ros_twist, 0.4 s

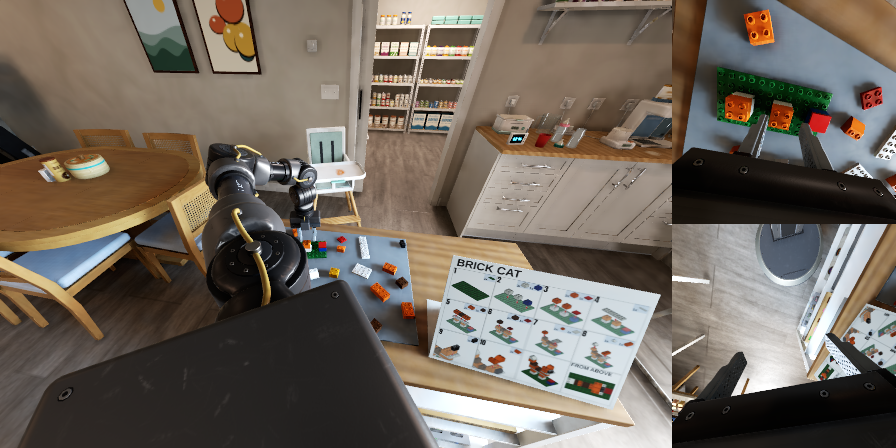R 364 -130 370, 0 0 -100, 0 100 0, 110. L 237 739 80, 0 0 -100, 94 -34 0, 44. Base. Head 67 39. Camera 83 79 691, 30 72 -63, 92 -39 0

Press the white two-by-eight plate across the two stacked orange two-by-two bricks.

right_twist: {linear: {x: 0.000, y: 0.000, z: 0.000}, angular: {x: 0.00, y: 0.00, z: 0.00}}
right_gripper: {position: 0.110}
left_twist: {linear: {x: 0.178, y: -0.064, z: 0.047}, angular: {x: 0.00, y: -0.01, z: -0.02}}
left_gripper: {position: 0.044}
cmd_vel: {linear: {x: 0.000, y: 0.000}, angular: {z: 0.000}}
head: {pan: 0.00, tilt: 0.00}
